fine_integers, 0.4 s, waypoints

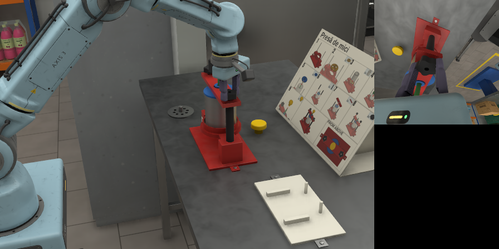R 625 143 206, 0 0 -100, -84 -55 0, 36. Base. Camera 309 -951 736, 17 87 -47, 97 -22 -5
62470,14301,20621,-27628,14942,-8,3636,0,0,0

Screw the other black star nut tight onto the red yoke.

62170,15807,20613,-18989,25023,-18,0,2,39,1
